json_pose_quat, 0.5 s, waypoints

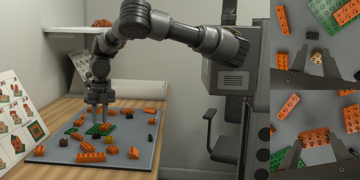R 601 -13 858, -1 0 -100, -39 -92 0, 57. L 550 250 866, 0 0 -100, -85 -53 0, 30. Base. Camera 292 1460 1242, 10 -97 -20, -99 -11 2
{"right": {"position": [0.601, -0.013, 0.858], "rotation": [0.000, 0.980, -0.199, -0.003], "gripper": 0.057}, "left": {"position": [0.550, 0.250, 0.866], "rotation": [0.001, -0.874, 0.486, -0.001], "gripper": 0.030}, "base": [0.000, 0.000, 0.000]}

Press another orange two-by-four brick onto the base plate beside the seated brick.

{"right": {"position": [0.601, -0.011, 0.858], "rotation": [0.002, 0.980, -0.199, 0.000], "gripper": 0.047}, "left": {"position": [0.550, 0.251, 0.866]}, "base": [0.000, 0.000, 0.142]}
